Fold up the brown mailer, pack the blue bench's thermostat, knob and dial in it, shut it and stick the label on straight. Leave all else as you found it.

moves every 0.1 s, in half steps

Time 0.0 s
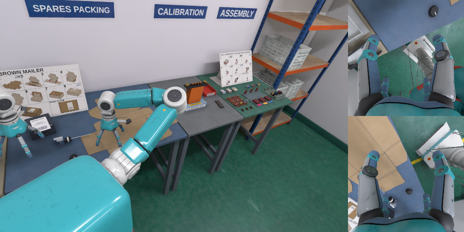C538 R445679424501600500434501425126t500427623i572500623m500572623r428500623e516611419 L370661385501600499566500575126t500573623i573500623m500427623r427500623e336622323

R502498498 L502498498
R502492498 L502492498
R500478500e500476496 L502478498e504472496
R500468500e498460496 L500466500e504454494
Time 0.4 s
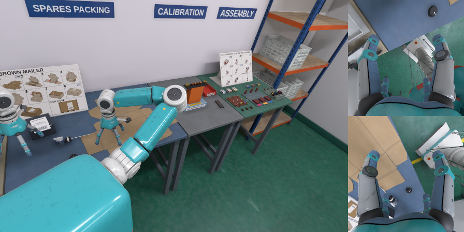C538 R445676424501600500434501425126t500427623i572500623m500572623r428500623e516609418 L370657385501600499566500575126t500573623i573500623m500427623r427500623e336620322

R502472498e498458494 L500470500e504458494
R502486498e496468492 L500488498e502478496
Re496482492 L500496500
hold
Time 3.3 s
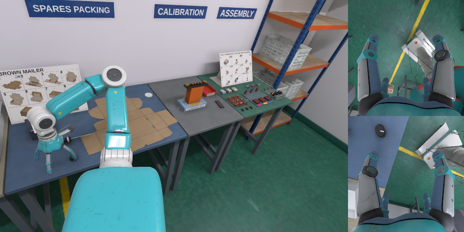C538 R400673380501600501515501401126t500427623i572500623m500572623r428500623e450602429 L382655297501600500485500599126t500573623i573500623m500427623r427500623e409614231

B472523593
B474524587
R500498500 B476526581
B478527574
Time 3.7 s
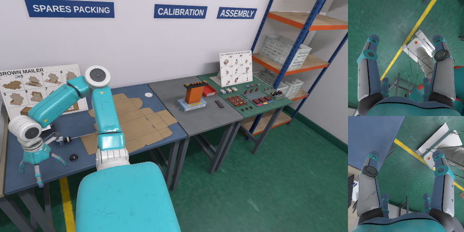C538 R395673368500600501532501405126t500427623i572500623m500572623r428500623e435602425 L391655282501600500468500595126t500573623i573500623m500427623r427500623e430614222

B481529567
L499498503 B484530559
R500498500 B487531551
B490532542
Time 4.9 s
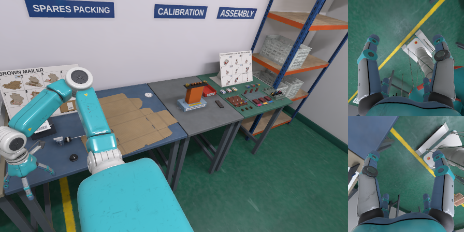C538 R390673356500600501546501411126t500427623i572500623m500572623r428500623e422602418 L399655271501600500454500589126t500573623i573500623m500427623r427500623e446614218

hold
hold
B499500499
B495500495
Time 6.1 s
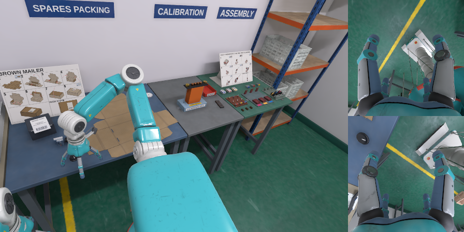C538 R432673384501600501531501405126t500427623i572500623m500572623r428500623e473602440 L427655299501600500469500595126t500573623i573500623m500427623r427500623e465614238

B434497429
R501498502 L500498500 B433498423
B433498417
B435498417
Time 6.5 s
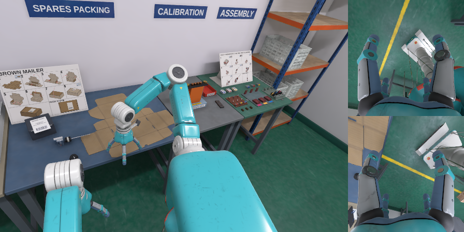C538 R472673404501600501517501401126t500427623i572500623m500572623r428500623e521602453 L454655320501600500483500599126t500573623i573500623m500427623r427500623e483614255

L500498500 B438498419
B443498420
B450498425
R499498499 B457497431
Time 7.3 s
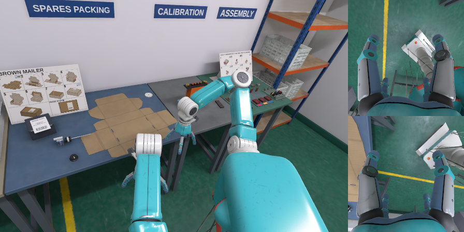C538 R533673423501600501493501400126t500427623i572500623m500572623r428500623e592602459 L496655346501600500507500600126t500573623i573500623m500427623r427500623e508614276

L497498498
hold
R497498498 L498498496
hold
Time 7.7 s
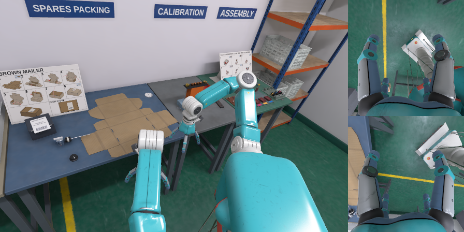C538 R536673425501600501489501401126t500427623i572500623m500572623r428500623e597602459 L497655349501600500511500599126t500573623i573500623m500427623r427500623e507614279

hold
hold
B500500500
B501500497
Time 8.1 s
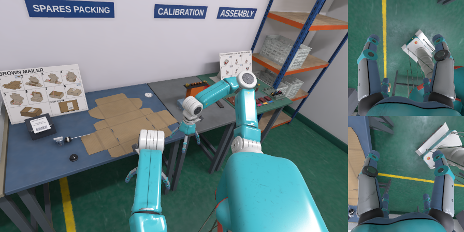C538 R537673425501600501489501401126t500427623i572500623m500572623r428500623e598602459 L497655349501600500511500599126t500573623i573500623m500427623r427500623e507614279

B506500490
B511500481
B515499474
B519498467
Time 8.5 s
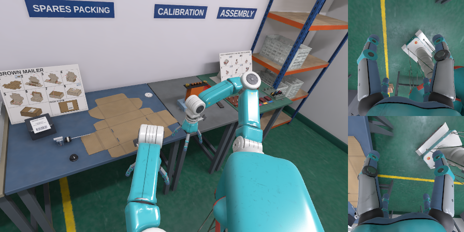C538 R540673429501600501482501402126t500427623i572500623m500572623r428500623e603602459 L496655356501600500518500598126t500573623i573500623m500427623r427500623e500614285

R502498501 B523497462
L499498502 B526496459
B529495455
R502498501 L502498501 B533493452
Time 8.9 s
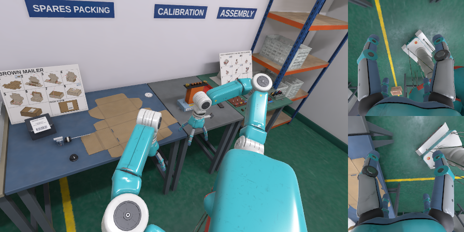C538 R548673437501600501468501405126t500427623i572500623m500572623r428500623e617602457 L493655372501600500532500595126t500573623i573500623m500427623r427500623e484614304

B535491448
B536490444
B537488442
B538486442
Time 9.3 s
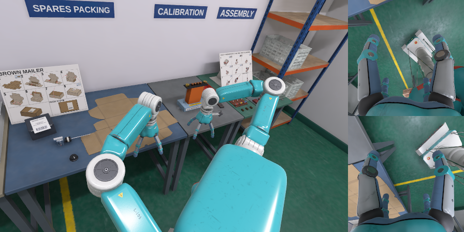C538 R561673448501600500445501416126t500427623i572500623m500572623r428500623e631602451 L491655398501600499555500584126t500573623i573500623m500427623r427500623e467614332

L500498502 B538485441
B537483442
B535481445
B533479450
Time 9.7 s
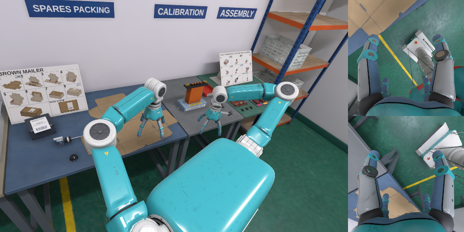C538 R574673455501600500427501432126t500427623i572500623m500572623r428500623e643602442 L495655424501600499573500568126t500573623i573500623m500427623r427500623e456614365

B530477454
B527475460
B524473467
B520472475
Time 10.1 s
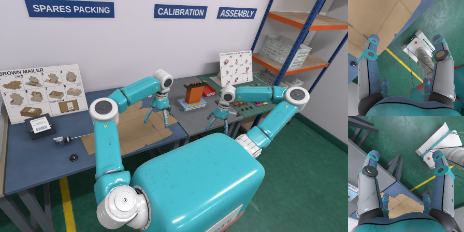C538 R585673459501600500416501446126t500427623i572500623m500572623r428500623e650602433 L502655443500600499584500554126t500573623i573500623m500427623r427500623e452614392

B516470483
B511469492
R500496500 B507468501
R501496497 B503467511
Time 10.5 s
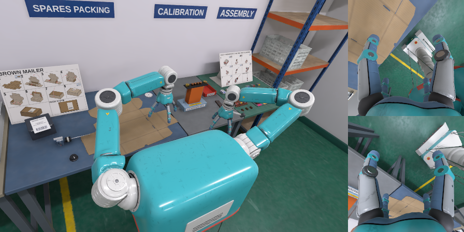C538 R591673461501600500411501455126t500427623i572500623m500572623r428500623e653602428 L506655453500600499589500545126t500573623i573500623m500427623r427500623e452614406

hold
hold
hold
hold
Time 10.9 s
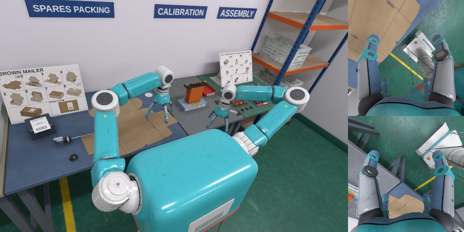C538 R587673463501600500413501451126t500427623i572500623m500572623r428500623e650603433 L502655451500600499587500549126t500573623i573500623m500427623r427500623e451614402

hold
hold
hold
hold
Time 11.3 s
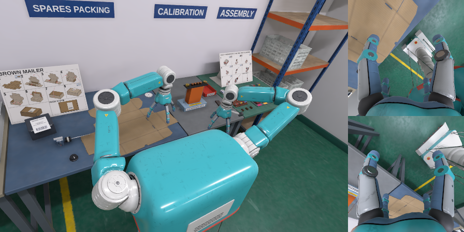C538 R588673462501600500412501452126t500427623i572500623m500572623r428500623e651603431 L504655451500600499588500548126t500573623i573500623m500427623r427500623e451614403

hold
hold
B500500500 E508500
E530498
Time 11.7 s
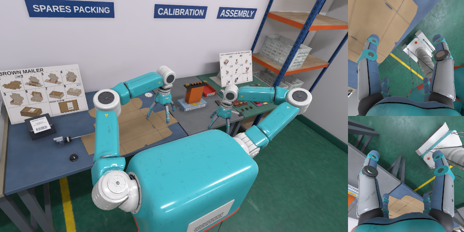C538 R588673462501600500412501452126t500427623i572500623m500572623r428500623e651603431 L504655451500600499588500548126t500573623i573500623m500427623r427500623e451614403

E563496
E595494
E619493
E628492
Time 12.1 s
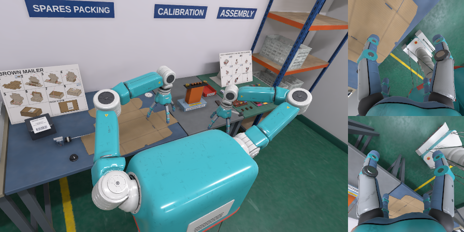C538 R588673462501600500412501452126t500427623i572500623m500572623r428500623e651603431 L504655451500600499588500548126t500573623i573500623m500427623r427500623e451614403

E622492
E600494
E566496
hold
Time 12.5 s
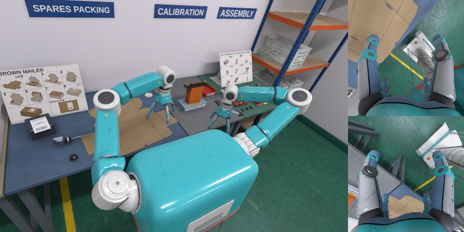C538 R588673462501600500412501452126t500427623i572500623m500572623r428500623e651603431 L504655451500600499588500548126t500573623i573500623m500427623r427500623e451614403

hold
hold
hold
hold
hold
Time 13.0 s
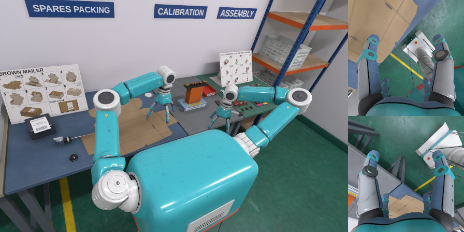C538 R588673462501600500412501452126t500427623i572500623m500572623r428500623e651603431 L504655451500600499588500548126t500573623i573500623m500427623r427500623e451614403

hold
Li502500499r498500499
Li509500496r491500496
Li514500493r486500493
Li516500491r484500491
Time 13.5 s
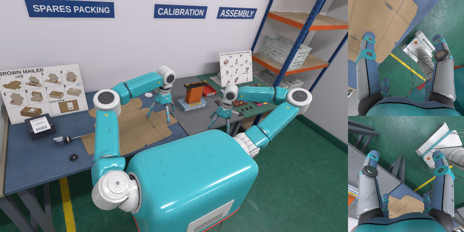C538 R588673462501600500412501452126t500427623i572500623m500572623r428500623e651603431 L504655451500600499588500548126t500573623i582500619m500427623r418500619e451614403

Li516500489r484500489
Li512500491r488500491
Li507500495r493500495
Li503500497r497500497
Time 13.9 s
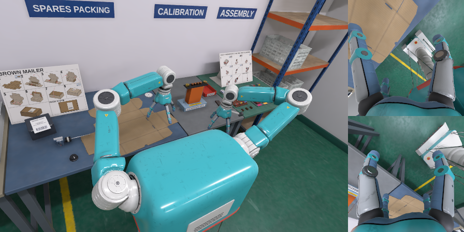C538 R588673462501600500412501452126t500427623i572500623m500572623r428500623e651603431 L504655451500600499588500548126t500573623i595500610m500427623r405500610e451614403

hold
Ri503500499r497500499
Ri510500495r490500495 Li501500499r499500499
Ri517500491r483500491
Ri514500492r486500492
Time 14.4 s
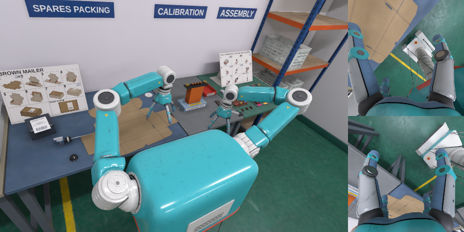C538 R588673462501600500412501452126t500427623i580500620m500572623r420500620e651603431 L504655451500600499588500548126t500573623i596500609m500427623r404500609e451614403

Ri511500493r489500493
Ri508500494r492500494
Ri508500494r492500494
Ri506500495r494500495
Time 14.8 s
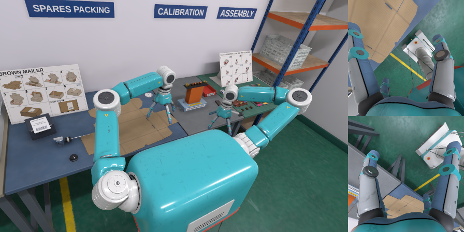C538 R588673462501600500412501452126t500427623i593500612m500572623r407500612e651603431 L504655451500600499588500548126t500573623i596500608m500427623r404500608e451614403

hold
B496500500
B488500500
B484500500
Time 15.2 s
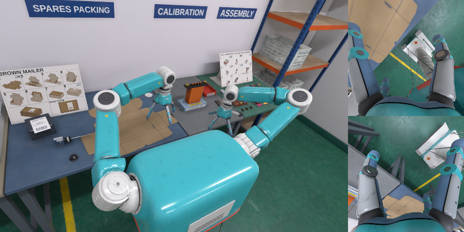C538 R589673460501600499412501452126t500427623i596500609m500572623r404500609e652603429 L504655450501600499588500548126t500573623i596500608m500427623r404500608e452614401

B488500498
hold
hold
hold
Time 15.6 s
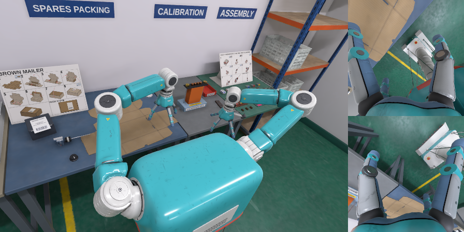C538 R591673458501600500412501452126t500427623i596500609m500572623r404500609e654603427 L506655447500600499588500548126t500573623i596500608m500427623r404500608e454614399

hold
hold
hold
R514542508508486498500t500502500m500499500 L460510510508482498500t500498500m500502500
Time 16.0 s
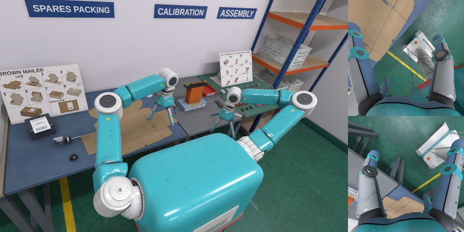C538 R591673457501600500412501452126t500427623i596500609m500572623r404500609e654603426 L506655447500600499588500548126t500573623i596500608m500427623r404500608e454614399

R526578512516472495500t500510500m500490500 L425520516514466496500t500490500m500510500
R512568516516472495500t500512500m500488500 L426520514514468496500t500488500m500512500
R497542519511480497500t500511500m500489500e533614541 L450514512511476497500t500489500m500511500
R494532519508486498500t500508499m500490499e532640542 L463510509508480498500t500492500m500511500
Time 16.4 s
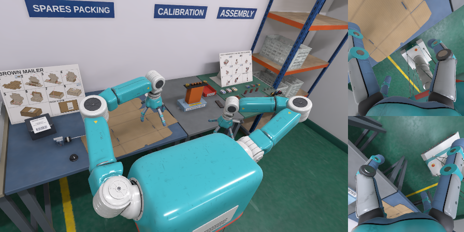C538 R594687461503599510423509437109t500439623i596500609m500561624r404500609e658616432 L492659450502600509575492566109t500561623i596500608m500439623r404500608e441617395

R491528520510486499500t500506500m500496500e512610532 L463508509505482498500t500494500m500504500
R478522524511482497500t500505500m500496500 L452510508508480498500t500495500m500504500
R453510536514476496500t500501500m500497500 L436516513513472498500
R431500547516472495500t500505501i499500501m500482500r501500501 L424522518514466496500t500495501i498500502m500517500r502500502
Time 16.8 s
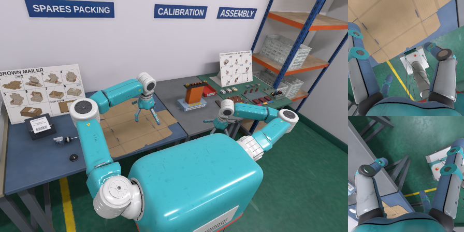C538 R588692467503598518432515428097t500445623i596500609m500556623r404500609e657640441 L482662453502599516562486577097t500555624i596500608m500444623r404500608e433619391

R417494553519468494500t500501500i500500499m500497500r500500499 L413526521516460495500t500499500i501500500m500503500r499500500
R411492554519466494500t500503500m500494500 L409526521516458495500t500498500i500500501m500506500r500500501
R413492555521464495500t500500499m500506499 L410524519516458495500t500501499m500495499
R415492556521464495500 L409526521518458496500
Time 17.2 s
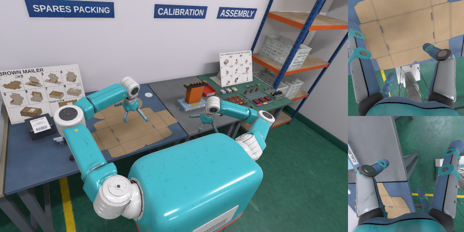C538 R569691480500595532454529416087t500448623i593500611m500548624r407500611e640654456 L462669458499596528535475590088t500552624i596500609m500451624r404500609e422623384

R415492556521466495500i502500498r498500498 L409526521518458496500i501500499r499500499
R414492558521466495500i502500498r498500498 L409526521518458496500i501500499m500498500r499500499
R414492558521464495500i502500498m500501500r498500498 L409526521518458496500
R415490556521464495500i502500498r498500498 L409526521519458494500
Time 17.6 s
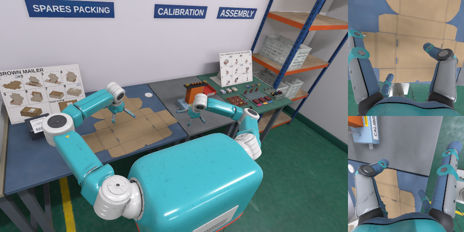C538 R550690494494589545479543412092t500447623i592500612m500552623r408500612e623658463 L441675463491592539504461592092t500553623i596500608m500447623r404500608e415628377

R415490556521466495500i504500496r498500498 L409526521517458493500
R415492556521466495500r498500498 L411526522516458495500
R415492556521464495500r498500498 L411524522518458496500
R415492556521464495500 L411526522518458496500
